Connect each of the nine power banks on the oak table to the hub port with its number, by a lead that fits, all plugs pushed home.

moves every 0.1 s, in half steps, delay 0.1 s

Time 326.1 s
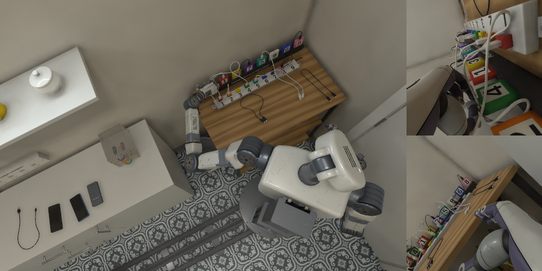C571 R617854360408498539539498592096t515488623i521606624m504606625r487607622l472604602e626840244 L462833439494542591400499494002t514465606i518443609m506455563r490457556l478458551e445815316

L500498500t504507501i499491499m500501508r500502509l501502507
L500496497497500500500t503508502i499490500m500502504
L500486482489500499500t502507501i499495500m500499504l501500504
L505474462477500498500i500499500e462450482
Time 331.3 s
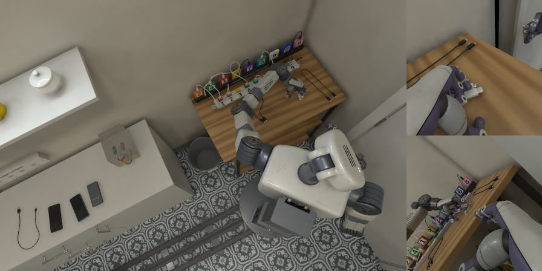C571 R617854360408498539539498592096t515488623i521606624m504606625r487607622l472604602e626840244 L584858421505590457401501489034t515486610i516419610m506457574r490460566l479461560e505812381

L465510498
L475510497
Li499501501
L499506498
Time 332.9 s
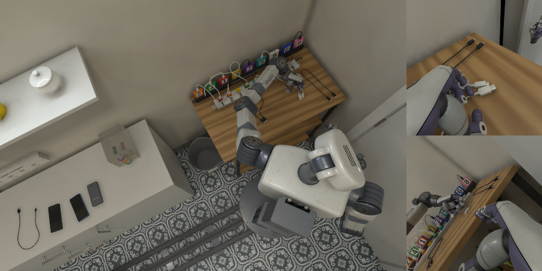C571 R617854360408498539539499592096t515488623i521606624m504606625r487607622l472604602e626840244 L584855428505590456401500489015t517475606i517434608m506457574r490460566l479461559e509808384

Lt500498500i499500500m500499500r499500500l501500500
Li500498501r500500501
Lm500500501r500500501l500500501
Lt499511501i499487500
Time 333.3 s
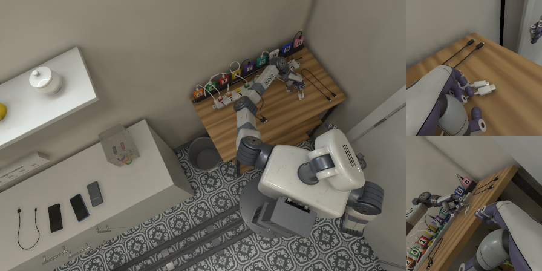C571 R617854360408498539539499592096t515488623i521606624m504606625r487607622l472604602e626840244 L584855428505590457401500489012t517472606i518435608m506456574r490460566l479461559e509808384

Lt498515503i498485502
Lt498513503
hold
Li499499501
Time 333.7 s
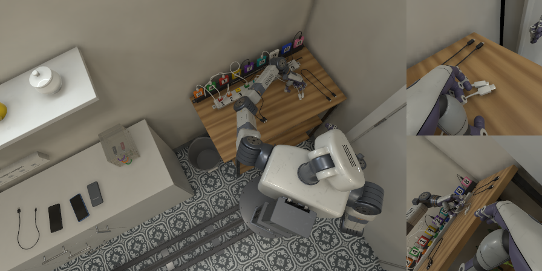C571 R617854360408498539539499592096t515488623i521606624m504606625r487607622l472604602e626840244 L584855428505590457401500489033t516486609i516420610m506457574r490460566l478461560e509808384

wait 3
L503500497500500503500
L506502492499500508500
L510508490500502513500
L508514491499502511500
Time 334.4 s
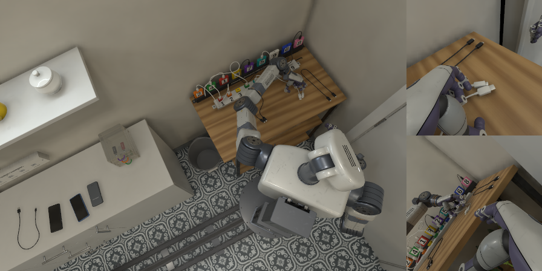C571 R617854360408498539539499592096t515488623i521606624m504606625r487607622l472604602e626840244 L584855427503590456401498489034t515487609i515420610m506457574r490460566l478461560e510808384

L504516492
L499518493500500503500
L494516487
L488508479
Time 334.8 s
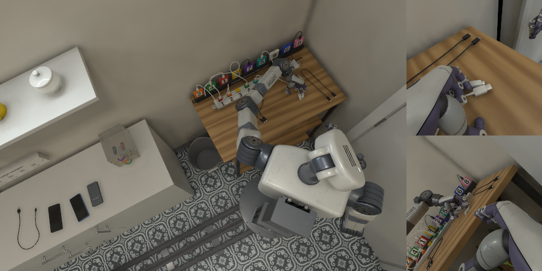C571 R617854360408498539539499592096t515488623i521606624m504606625r487607622l472604602e626840244 L585858426498590456401492490034t515487609i515420610m506457574r490460566l478461560e511808384

L484502471e461512490
L482500468
L482500468
L483500470
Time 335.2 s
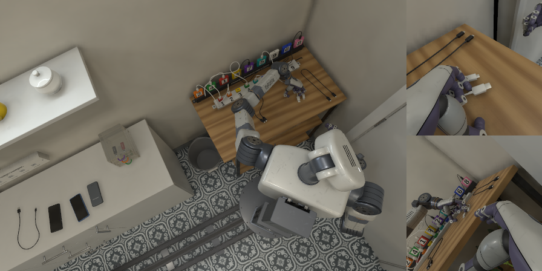C571 R617854360408498539539499592096t515488623i521606624m504606625r487607622l472604602e626840244 L582859421497590456401492490034t515487609i515420610m506457574r490460566l478461560e505810382

L488500476
L493500488
hold
hold
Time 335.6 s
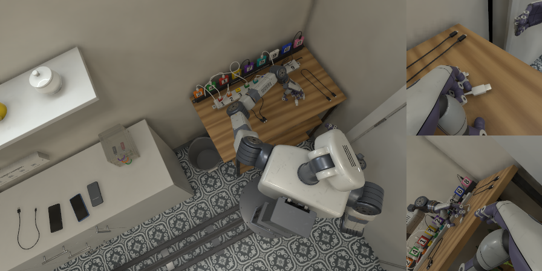C571 R617854360408498539539498592096t515488623i521606624m504606625r487607622l472604602e626840244 L579859416497590456401492490034t515487609i515420610m506457574r490460566l478461560e499813380

hold
L509488505500504497500t502488497i502511497
L519480510499506493500
L527480517501510489500i501510497
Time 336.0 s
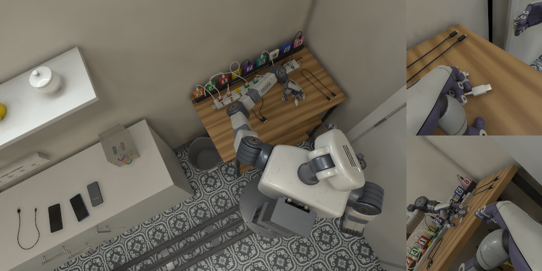C571 R617854360408498539539498592096t515488623i521606624m504606625r487607622l472604602e626840244 L580858416497590456401493491031t516485609i516422610m506457574r490460566l478461560e500812380

L527490517501510489500t501494499i501506500
L520494512501508492500t499503499i500502499
Lt499498498i501506497m500500498r500500498l501500498
Lt500499500i500501500m500500501r499500500l501500500
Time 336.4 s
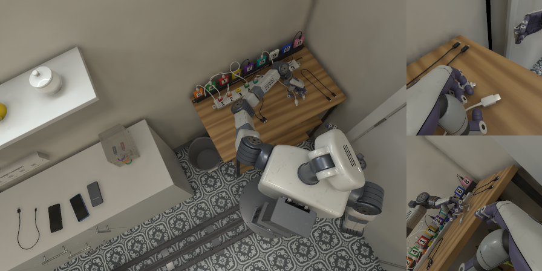C571 R617854360408498539539499592096t515488623i521606624m504606625r487607622l472604602e626840244 L585855419501590456400500497015t517474607i517433608m506457574r490460566l478461560e506811382

Lm500500501r500500501
Lt501499500i500501501m500500501r500500501l500500501
L500506490t500499500i500500501
L500516472t500495498i501505498m500500499r500500499l500500499
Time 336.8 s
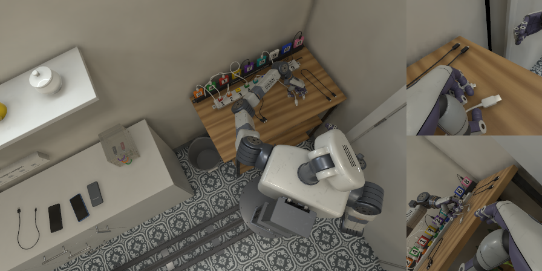C571 R617854360408498539539498592096t515488623i521606624m504606625r487607622l472604602e626840244 L585855419501590456400500497013t517473606i517434608m506457574r490460566l479461560e506811382

L499526464500502500500t500499500i500499500m500500501r500499500l501500500
L500534474m500500501r500499500l501500500
L500528490t500502501r500500501l500500501
hold
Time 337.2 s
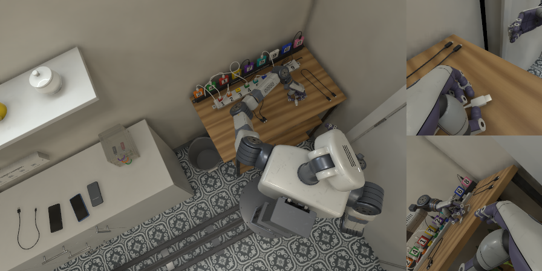C571 R617854360408498539539498592096t515488623i521606624m504606625r487607622l472604602e626840244 L585859414501590457400500498010t517471606i518435607m506457574r490459566l479461559e504814379

L500508500
Li499499501
hold
Lt500496501i500504501
hold
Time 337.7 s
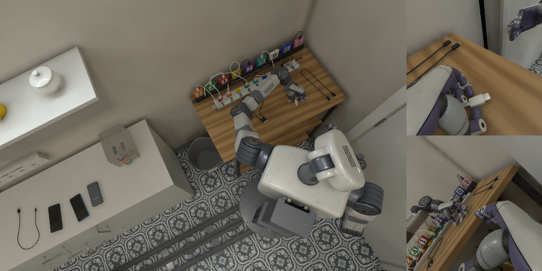C571 R617854360408498539539498592096t515488623i521606624m504606625r487607622l472604602e626840244 L585861414501590457400500498011t518472605i518435607m506457575r490460567l479461560e504814379

hold
Lt499497500i500505500
hold
Lt499498500i500504500
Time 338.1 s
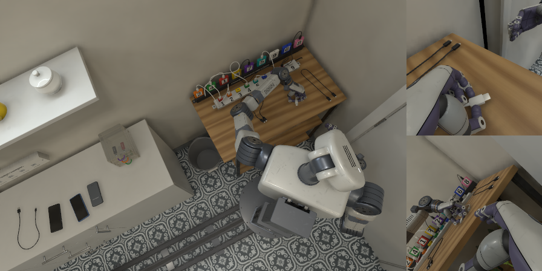C571 R617854360408498539539498592096t515488623i521606624m504606625r487607622l472604602e626840244 L585861414501590457400500498006t518468606i518439607m506457575r490460567l479461560e504814379

Lt499501500i500501500m500500499r500500499l500500499
Lt500498498i501503498m500500498r500500497l500500498
Lt500494497i501506497m500500497l501500497
Lm500500497r500500497
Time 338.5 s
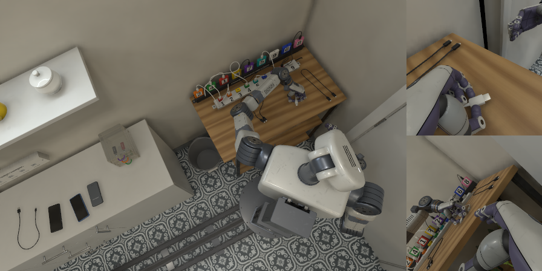C571 R617854360408498539539498592096t515488623i521606624m504606625r487607622l472604602e626840244 L585861414501590457400500498005t519468605i519440607m506457573r490460565l478461559e504814379

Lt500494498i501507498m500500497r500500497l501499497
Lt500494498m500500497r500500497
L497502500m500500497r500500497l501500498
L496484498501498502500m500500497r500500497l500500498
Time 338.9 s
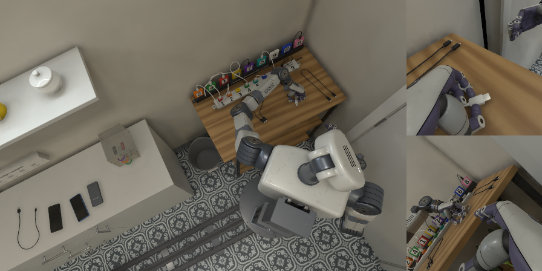C571 R617854360408498539539498592096t515488623i521606624m504606625r487607622l472604602e626840244 L585861414501590457400501498004t519467605i518440607m506457569r490460561l479460555e504814379

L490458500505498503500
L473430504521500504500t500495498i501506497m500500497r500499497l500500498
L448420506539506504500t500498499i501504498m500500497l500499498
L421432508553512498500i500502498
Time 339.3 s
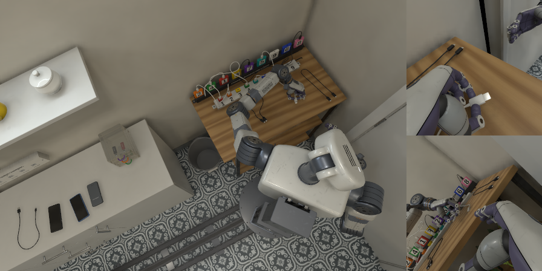C571 R617854360408498539539499592096t515488623i521606624m504606625r487607622l472604602e626840244 L582852415500594465400499498003t518467606i518441608m506457566r490460558l479460553e499813380

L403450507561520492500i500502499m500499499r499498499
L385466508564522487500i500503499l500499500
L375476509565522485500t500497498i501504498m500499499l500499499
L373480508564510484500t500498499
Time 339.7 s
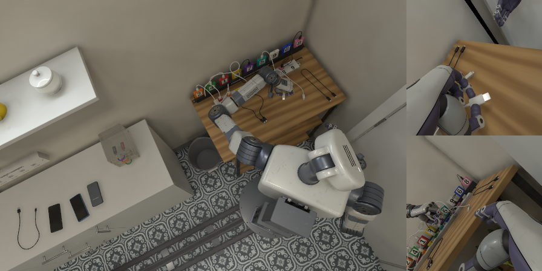C571 R617854360408498539539499592096t515488623i521606624m504606625r487607622l472604602e626840244 L562843418504600506401503510004t518467606i518440608m506456564r490458557l478459552e476809375

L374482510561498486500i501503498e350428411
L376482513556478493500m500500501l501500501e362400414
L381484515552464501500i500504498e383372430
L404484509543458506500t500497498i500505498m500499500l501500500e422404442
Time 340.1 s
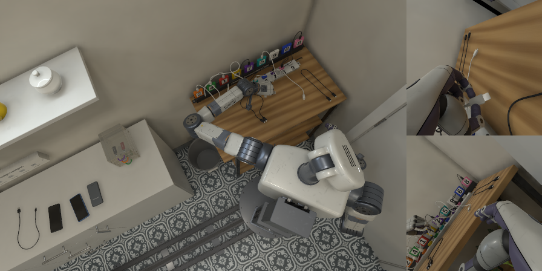C571 R617854360408498539539498592096t515488623i521606624m504606625r487607622l472604602e626839244 L540839422509590542401506509004t518467606i519440607m506456564r490457557l478458551e446795358

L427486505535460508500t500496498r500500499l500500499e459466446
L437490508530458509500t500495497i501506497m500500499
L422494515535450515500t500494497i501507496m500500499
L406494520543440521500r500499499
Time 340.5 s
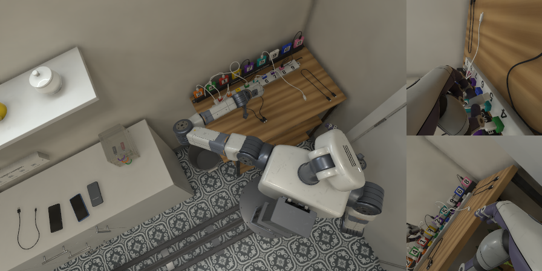C571 R617854360408498539539499592096t515488623i521606624m504606625r487607622l472604602e626840244 L521835424488574566402502479004t518467606i518440608m506455564r490458556l478458551e436785347

L404506532546440525500t501493497i502508496
L419524543546450525500
L447538546539466520500
L467542542533480515500
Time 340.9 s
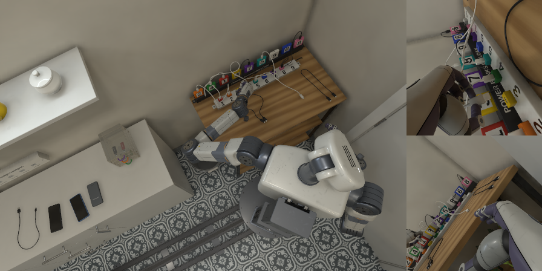C571 R617854360408498539539498592096t515488623i521606624m504606625r487607622l472604602e626840244 L503836431453549574416500446004t519467606i519441608m506455563r490457556l478458551e443809330

L484532528520492509500
Lt500493497
Lt500496498i500506497
Lt500497499i500504498
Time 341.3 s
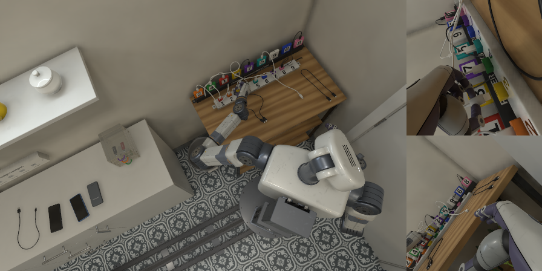C571 R617854360408498539539499592096t515488623i521606624m504606625r487607622l472604602e626840244 L500840436447537576419503442004t519467606i519441608m506455563r490457556l478458551e452820324

Lm500500501r500501501l500500501
hold
L500502500500498500500m500501502r500501502
L501508502500494503500
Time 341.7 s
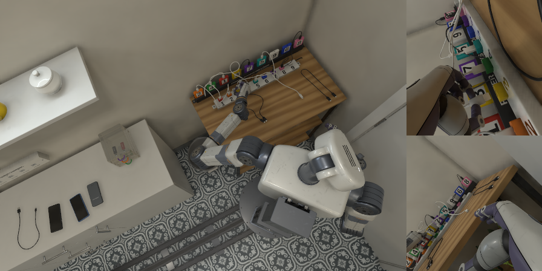C571 R617854360408498539539499592096t515488623i521606624m504606625r487607622l472604602e626840244 L500840436447537576419503442004t518467606i518441608m506455564r490458557l478458552e452821324

L503516500499490508500
L503516500499490511500
hold
hold
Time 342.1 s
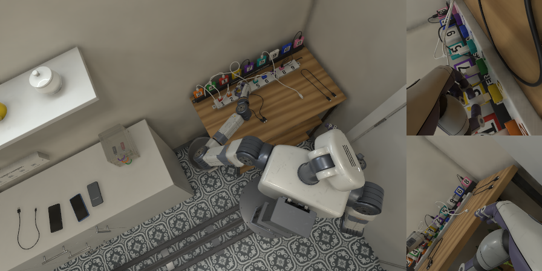C571 R617854360408498539539499592096t515488623i521606624m504606625r487607622l472604602e626840244 L500843436441535573422498437004t518467606i518441608m506456565r490458558l478458552e455824324

hold
L498500501
L498502501t501495498i501505498
L498504501m500499499r500499499
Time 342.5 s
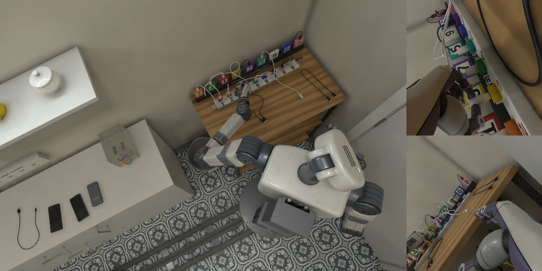C571 R617854360408498539539498592096t515488623i521606624m504606625r487607622l472604602e626840244 L500843436441535573422498437004t518467606i518441608m506456565r490458558l478458552e456824324

L500506500i501506498m500499498r500499498l501500499
L500508500
L500510500
L500510500t501493497i501507496
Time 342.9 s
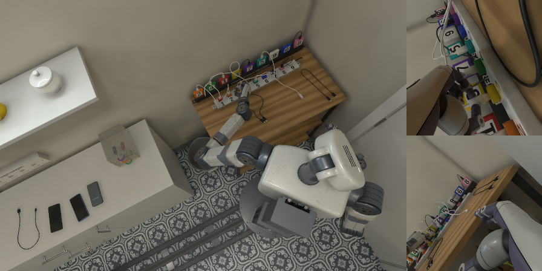C571 R617854360408498539539498592096t515488623i521606624m504606625r487607622l472604602e626840244 L500844436441534573422498437004t518467606i519441608m506455563r490457556l478458551e456824324

Lt501492497i501508496
Lt502491496i502509495
Lt502490495i502510494
Lt502489495i502511494
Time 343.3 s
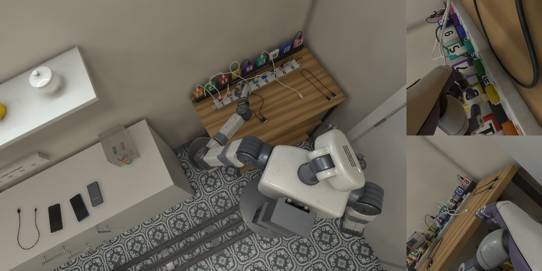C571 R617854360408498539539498592096t515488623i521606624m504606625r487607622l472604602e626840244 L500844436441534573422498437004t518467606i519441608m506455563r490457556l478458551e456825324

Lt502488494i502512493
hold
L500502500500498497500
L502498499500496497500
L502496499500496497500
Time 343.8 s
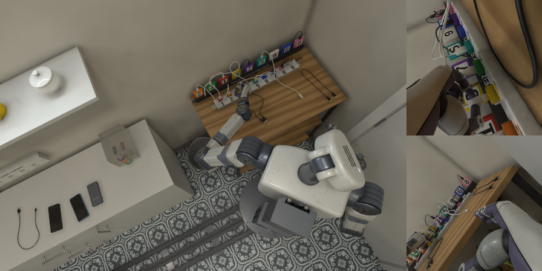C571 R617854360408498539539498592096t515488623i521606624m504606625r487607622l472604602e626840244 L500844436441534573422498437004t517467606i518441608m506455563r490457556l478458551e457825324

Lt502490495i502510494
Lt502494497i501506497m500500499
Lt501494497i501504498
hold
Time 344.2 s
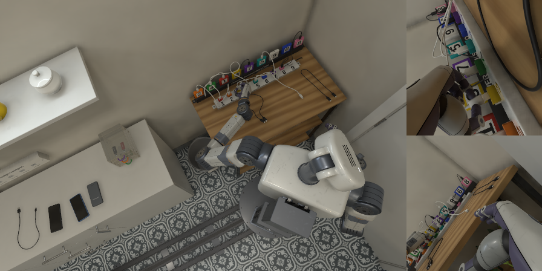C571 R617854360408498539539499592096t515488623i521606624m504606625r487607622l472604602e626840244 L500844436440535572423500436004t519467607i519442607m506455563r490457556l478458551e457826324

hold
hold
hold
hold
L500500500501492504500
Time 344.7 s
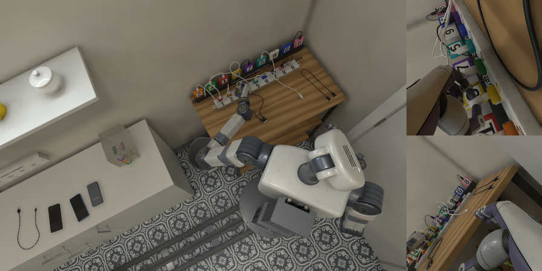C571 R617854360408498539539499592096t515488623i521606624m504606625r487607622l472604602e626840244 L500844436440535572423500436004t519467607i519442607m506455562r490457556l478458551e457826324

L501500502504486507500
L504500502506482511500
L504500502506482511500
L503500500506482511500
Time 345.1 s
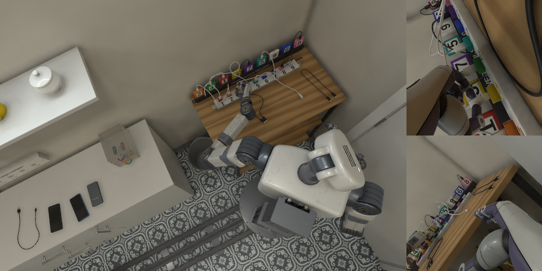C571 R617854360408498539539499592096t515488623i521606624m504606625r487607622l472604602e626840244 L500843436432530567430498429004t519467607i519442607m506455562r490457556l478458551e462829324

L500500500506482511500
L501502502504484512500
L501500502504484512500
L501502502504490507500
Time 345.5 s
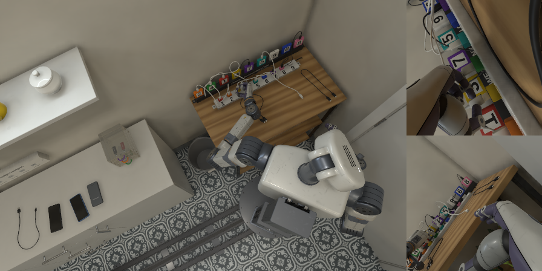C571 R617854360408498539539498592096t515488623i521606624m504606625r487607622l472604602e626840244 L500843436423522559439495421004t519467607i519442607m506455562r490457556l478458551e470834324

Lt501492495i501506497
Lt501490495i501507497
Lt501489494i501508496
Lt501488493
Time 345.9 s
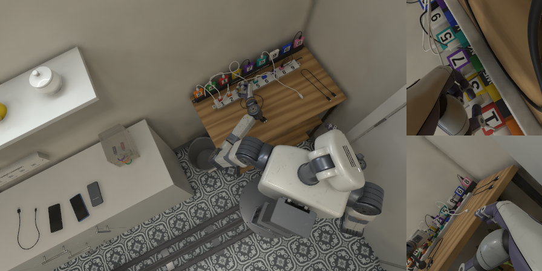C571 R617854360408498539539498592096t515488623i521606624m504606625r487607622l472604602e626840244 L500843435421520558441496420004t519467607i519442607m506455562r490457556l478458551e473835324

L498502504t501487492i502510495
hold
L497502505
hold
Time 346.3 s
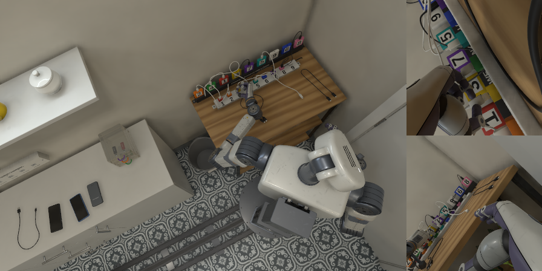C571 R617854360408498539539498592096t515488623i521606624m504606625r487607622l472604602e626840244 L500843435421520558441496420004t519467607i519442607m506455562r490457556l478458551e473835325

hold
L498504504
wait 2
L498504504497496503500
L498504504495496504500
L498506504
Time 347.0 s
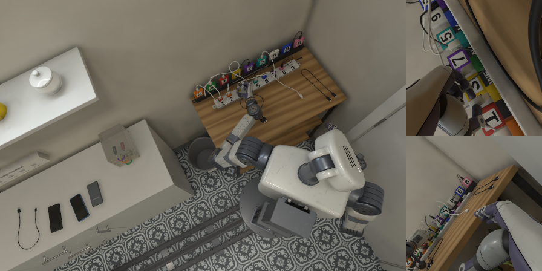C571 R617854360408498539539498592096t515488623i521606624m504606625r487607622l472604602e626840244 L500843436421520557441495420004t519467607i519442607m506455562r490457556l478458551e473835325

L498510504
L498514504
L498516504
hold
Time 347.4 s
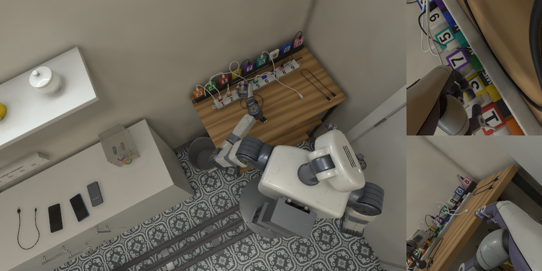C571 R617854360408498539539498592096t515488623i521606624m504606625r487607622l472604602e626840244 L500843435420520557441494419004t519467607i518442607m506455562r490457556l478458551e474835325

hold
L500496503
L502476499494498502500
L509456482487504493500e482490510
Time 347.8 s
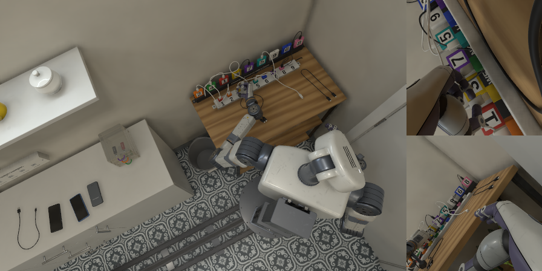C571 R617854360408498539539498592096t515488623i521606624m504606625r487607622l472604602e626840244 L500843435420520557441495419004t519467607i518442607m506455562r490457556l478458551e474835325

L518444462478510482500
L529452448469520474500t500490494i500506498
L539466450463528468500t501489493i501507497
L550486460460534463500t500487492i501508496
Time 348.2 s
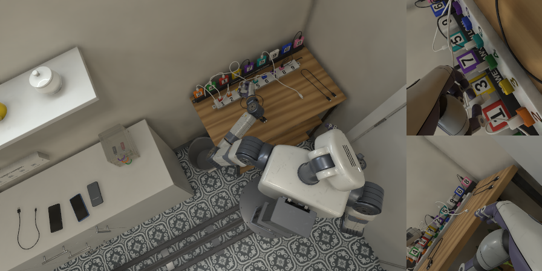C571 R617854360408498539539499592096t515488623i521606624m504606625r487607622l472604602e626840244 L503835431425532557437491423004t519467607i519442607m506455562r490457556l478458551e469833326

L557500469457538463500t501486492i502509496
L561512476454540463500
L560514479454538465500
L560514479452536467500t501487492i501510495
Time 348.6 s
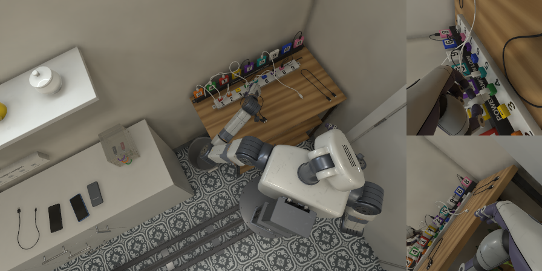C571 R617854360408498539539499592096t515488623i521606624m504606625r487607622l472604602e626840244 L515835422454567558416489446004t519467607i519442608m506455562r490457556l478458551e462828331

L562514481450534471500
L563516482449528475500
L564518484448522478500
L565518485447514479500t501489493i502508496
